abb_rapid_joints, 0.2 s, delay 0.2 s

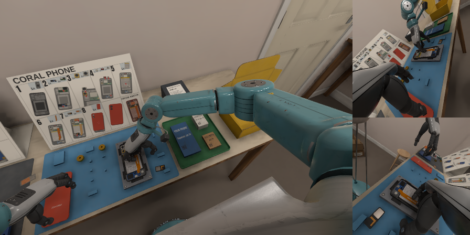R joints 68 22 -90 84 87 -54 -27, 406 -9 27, -17 -11 -98, 6 99 -13, 38, tips 15 9 115, 16 79 115, 6 44 74. L joints -8 60 -11 140 43 -60 13, 330 239 100, 1 0 -100, -82 57 0, 75, tips 15 -2 124, 21 -92 126, 4 -91 125. Torso joints 340. Base. Head -23 52. Camera 125 -30 588, 57 -24 -78, -39 -92 0
T_ROB_R: MoveAbsJ [67.8,21.6,-90.1,84.2,86.6,-53.6,-26.9], vmax, fine, tool0;
T_ROB_R: g_MoveTo 37.5;
T_ROB_R: Set_thumb [14.8,9.0,115.5];
T_ROB_R: Set_index [15.6,79.1,114.7];
T_ROB_R: Set_middle [6.2,43.9,73.9];
T_ROB_L: MoveAbsJ [-7.9,59.9,-11.3,139.8,43.3,-60.4,13.4], vmax, fine, tool0;
T_ROB_L: g_MoveTo 74.6;
T_ROB_L: Set_thumb [15.1,-1.7,124.3];
T_ROB_L: Set_index [21.3,-91.6,125.6];
T_ROB_L: Set_middle [3.9,-91.0,124.8];
Set_torso [340.1];
Set_base [0.0,0.0,0.0];
Set_head [-22.9,51.6];

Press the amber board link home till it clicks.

T_ROB_R: MoveAbsJ [68.5,27.2,-90.3,96.3,73.6,-49.8,-2.9], vmax, fine, tool0;
T_ROB_R: g_MoveTo 17.7;
T_ROB_R: Set_thumb [16.9,24.8,106.6];
T_ROB_R: Set_index [17.0,68.6,107.6];
T_ROB_R: Set_middle [6.3,43.5,73.3];
T_ROB_L: MoveAbsJ [-7.8,60.0,-11.2,140.0,43.3,-60.6,13.5], vmax, fine, tool0;
T_ROB_L: g_MoveTo 74.8;
T_ROB_L: Set_thumb [15.2,-1.6,124.4];
T_ROB_L: Set_index [21.3,-91.4,125.6];
T_ROB_L: Set_middle [3.9,-91.2,124.8];
